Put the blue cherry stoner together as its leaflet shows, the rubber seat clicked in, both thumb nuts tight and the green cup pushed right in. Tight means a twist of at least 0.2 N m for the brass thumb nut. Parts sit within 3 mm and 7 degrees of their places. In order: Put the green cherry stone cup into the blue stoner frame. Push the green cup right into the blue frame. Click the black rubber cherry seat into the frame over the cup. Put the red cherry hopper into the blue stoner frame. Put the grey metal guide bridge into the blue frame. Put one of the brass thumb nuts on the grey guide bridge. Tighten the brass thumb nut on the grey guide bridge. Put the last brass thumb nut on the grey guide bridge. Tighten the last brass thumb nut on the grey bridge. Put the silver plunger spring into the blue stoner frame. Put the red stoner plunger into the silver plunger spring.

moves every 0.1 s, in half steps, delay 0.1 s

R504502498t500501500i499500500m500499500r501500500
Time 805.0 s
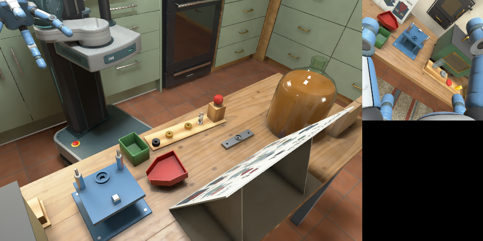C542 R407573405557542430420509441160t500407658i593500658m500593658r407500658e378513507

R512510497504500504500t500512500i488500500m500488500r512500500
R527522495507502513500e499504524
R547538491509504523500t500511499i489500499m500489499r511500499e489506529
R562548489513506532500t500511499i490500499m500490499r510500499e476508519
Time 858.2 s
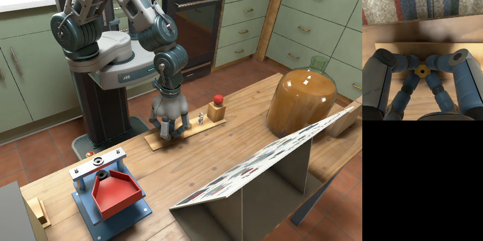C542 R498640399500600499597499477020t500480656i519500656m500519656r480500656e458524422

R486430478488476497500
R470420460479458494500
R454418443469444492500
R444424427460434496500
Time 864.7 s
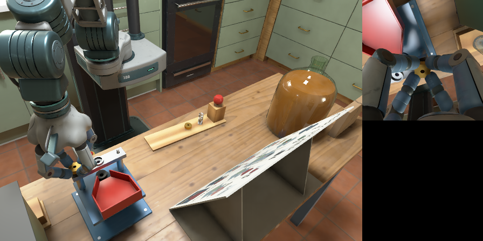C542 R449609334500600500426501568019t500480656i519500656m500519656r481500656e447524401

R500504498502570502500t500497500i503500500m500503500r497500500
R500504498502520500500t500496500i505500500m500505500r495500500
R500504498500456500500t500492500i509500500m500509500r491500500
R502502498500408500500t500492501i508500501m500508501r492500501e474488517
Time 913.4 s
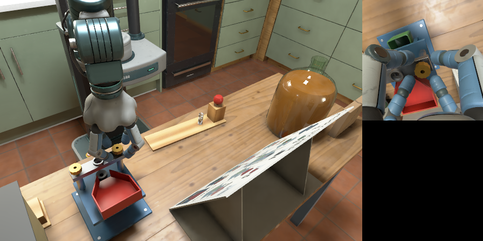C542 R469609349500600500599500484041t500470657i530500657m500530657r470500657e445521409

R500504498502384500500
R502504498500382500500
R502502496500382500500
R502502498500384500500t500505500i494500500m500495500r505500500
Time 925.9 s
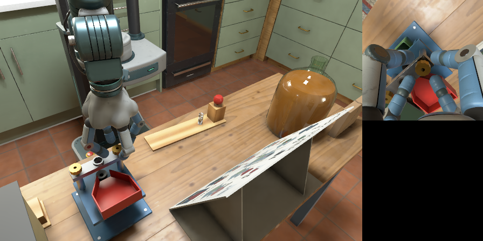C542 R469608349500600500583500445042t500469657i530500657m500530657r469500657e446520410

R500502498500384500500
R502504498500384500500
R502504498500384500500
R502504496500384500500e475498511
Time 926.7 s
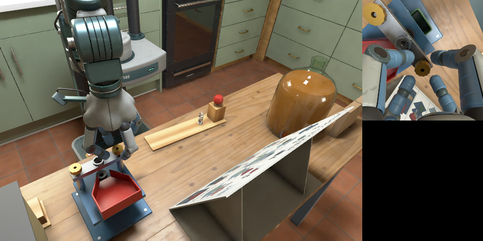C542 R469609349500600500543500590031t500475658i526500657m500525658r474500658e442522409

R500506498500384500500t500502499i497500499m500496499r504500499
R500506498500390500500t500508496i489500494m500488494r512500494
R502504498500430500500t500514492i480500489m500479488r521500488
R502502496500474500500t500519490i474500485m500473484r527500484
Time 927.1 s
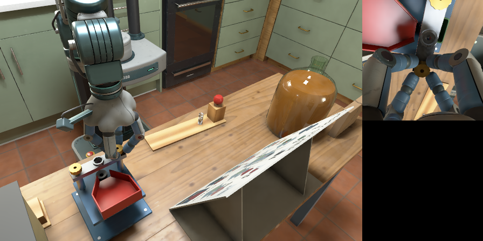C542 R469610349500600500474500596020t500480657i519500656m500519656r480500657e441523408

R502502498r527500484
hold
hold
R500502498500544500500
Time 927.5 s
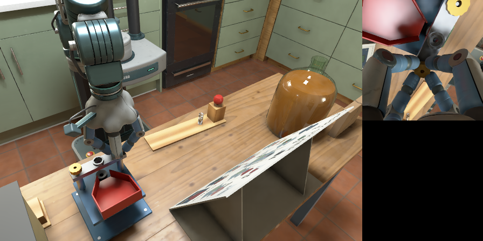C542 R469610349500600500475500597019t500480656i519500656m500518656r481500656e441523408

R500502498500590500500
R500502498500612502500
R502502498500612502500e490490517
R500502498500612500500
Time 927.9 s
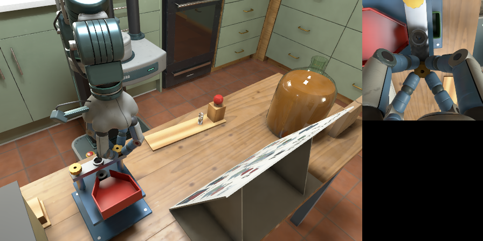C542 R469610349500600500551500586019t500480656i519500656m500518656r481500656e442522409

R500502498500612500500
R500502496500614500500
R500502498500614500500
R500502498500612500500
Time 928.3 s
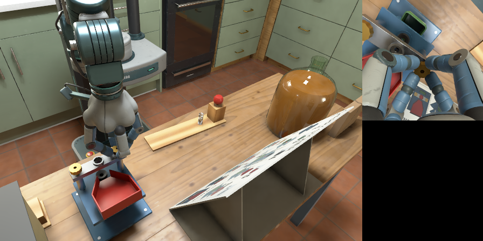C542 R469610349500600500595500531019t500481656i519500656m500519656r480500656e443521409

R500502498502612500500
R500502498502612500500
R500502498502612500500
R500502498500612502500
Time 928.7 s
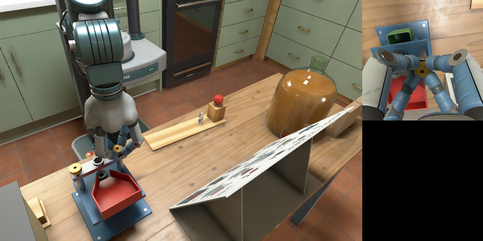C542 R469610349500600500588500453019t500481656i519500656m500519656r481500656e445520409

R500502498500612502500
R500502498500614500500e492490517
R500502498500614500500
R500502498500612500500
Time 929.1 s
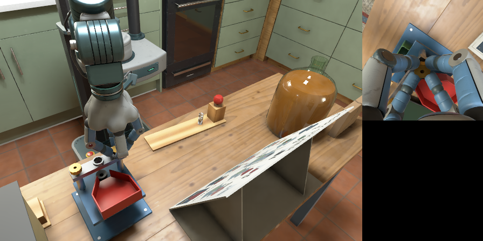C542 R469610349500600500515500401019t500481656i519500656m500519656r481500656e447520410

R500502500500608500500
R500502500500586500500
R500502500502562500500
R500502500502550500500
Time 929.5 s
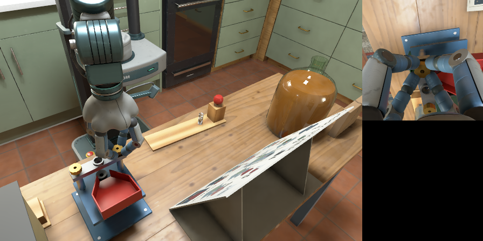C542 R469610349500600500463500407019t500481656i519500656m500519656r481500656e449519410

R500502500500548500500
R500502500500548500500
R500502500500546500500
R500502500502546500500
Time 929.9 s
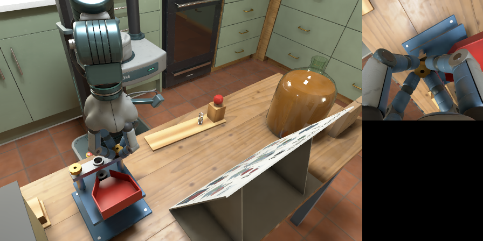C542 R469610349500600500431500428019t500481656i519500656m500519656r481500656e451519411

R500502500502548500500
R500502500500548500500i475499485m500474484r526499484
R500502500500546500500i475499485r526499484
R502502500500536502500i475499485r526499484
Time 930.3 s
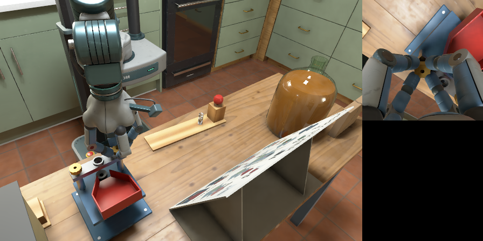C542 R469610349500600500413500452019t500481656i519500656m500519656r481500656e452519411

R502502498502524502500i475499485r526499484
R502502498500518500500i475499485r526499484
R500502498500516500500i475499485r526499484
R502504498500498500500i475499485r526499484
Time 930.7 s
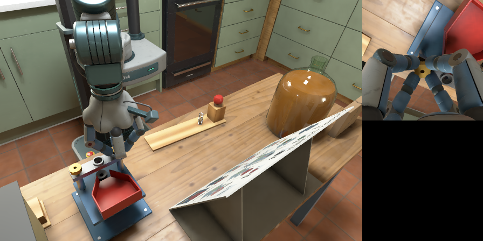C542 R469610349500600500406500465019t500481656i519500656m500519656r481500656e453519411

Ri475498485r526498484
Ri475498485r526498484
Ri475498485r526498484
Ri475498485r526498484
Ri475498485r526498484
R500502498500512500500i475498485r526498484
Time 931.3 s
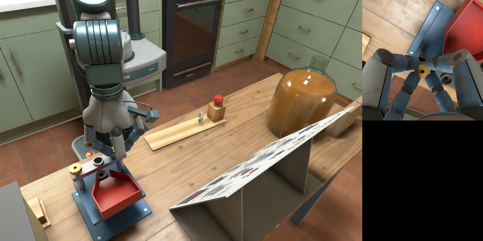C542 R469610349500600500408500462019t500481656i519500656m500519656r481500656e453519411

R500502498500522500500i475498485r526498484
R502504498502518500500i475498485r526498484
Ri475498485r526498484
Ri475498485m500473483r526498484
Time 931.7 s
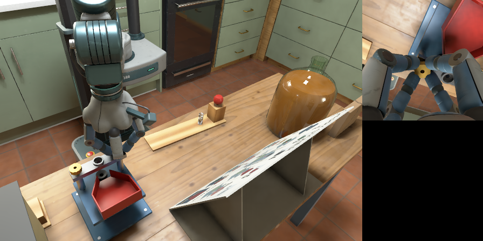C542 R469610349500600500405500470019t500480656i519500656m500519656r481500656e453519411

Ri475498485r526498484
Ri475498485r526498484
Rt500509496i486499493m500484492r515499493
Rt500501499i499500499m500499499r501500499
Rt500498500i502500500m500502500r498500500
Rt500496500i503500500m500504500r496500500
R500502496500502500500t500492500i507500500m500508500r492500500
R500502496t500492501i509500501m500510501r491500501
